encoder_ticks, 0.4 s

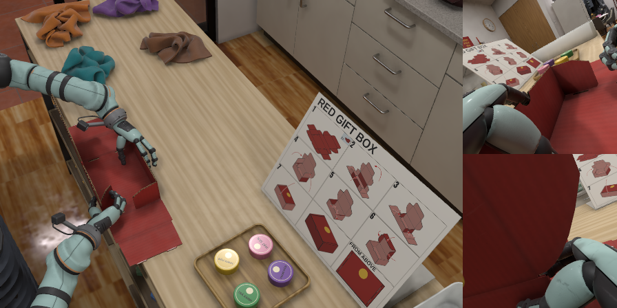R joints 12 51 -36 125 3 -20 129, 426 -98 899, 20 94 -26, 98 -20 3, 30, tips 12 16 105, 17 57 105, 3 60 105. L joints 61 37 -57 81 111 -39 -13, 544 -14 879, -8 -48 -88, -54 76 -36, 80, tips 16 7 102, 17 -80 106, 4 -90 105. Torso joints 235. Base. Camera 306 -921 1897, 34 59 -74, 87 -50 0
2181,2629,1634,3468,2080,1822,3514,30,12,16,105,17,57,105,3,60,105,2739,2472,1398,2970,3315,1608,1902,80,16,7,102,17,-80,106,4,-90,105,235,0,0,2048

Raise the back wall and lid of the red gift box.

2080,2536,1721,3497,2031,1729,3502,40,12,14,104,17,66,105,3,67,105,2723,2462,1409,2962,3321,1611,1866,65,10,6,102,19,-74,107,4,-90,105,234,0,0,2048
